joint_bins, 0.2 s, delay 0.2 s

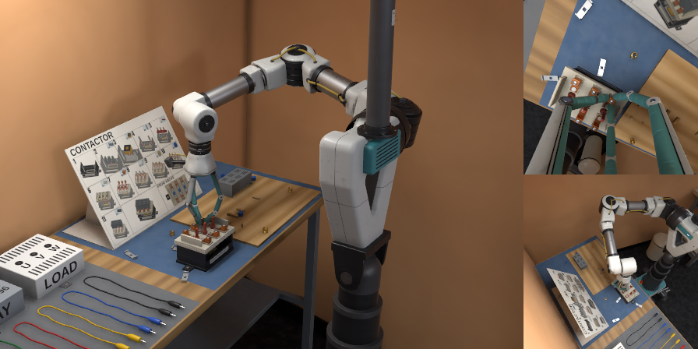R joints 102 22 -107 95 -82 77 -24, 481 21 905, 0 0 -100, 9 -100 0, 9, tips 0 -9 199, 10 6 199, -10 7 200. Torso joints 336. Base. Camera -694 1411 1886, 52 -74 -42, -81 -58 2

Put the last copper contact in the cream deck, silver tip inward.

128 128 128 128 128 128 128 20 128 123 129 138 131 131 119 131 131 128 128 128 128
